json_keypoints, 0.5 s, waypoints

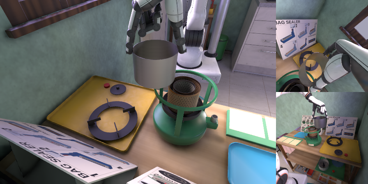R 599 -167 334, 1 -1 -100, 12 -99 1, 90, tips 21 -10 177, 21 140 179, 9 64 89, -15 61 80, -31 60 72. Base. Camera 1012 -121 527, -73 -19 -65, -19 98 -6
{"arm": {"points": [598.7, -165.0, 453.5, 592.6, -111.9, 332.8, 606.0, -221.3, 334.3], "thumb": [21.3, -9.8, 176.8], "index": [21.2, 139.5, 178.5], "middle": [8.8, 63.9, 89.1], "ring": [-14.7, 60.8, 79.8], "little": [-31.4, 59.5, 72.5]}, "base": [0.0, 0.0, 0.000]}

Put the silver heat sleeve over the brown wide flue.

{"arm": {"points": [598.1, -67.0, 436.3, 591.6, -19.5, 316.4, 603.5, -114.0, 316.2], "thumb": [20.3, 9.2, 180.8], "index": [21.5, 122.1, 181.4], "middle": [8.9, 64.0, 89.0], "ring": [-15.0, 61.3, 79.5], "little": [-30.8, 59.5, 72.4]}, "base": [-0.1, 0.0, 0.000]}
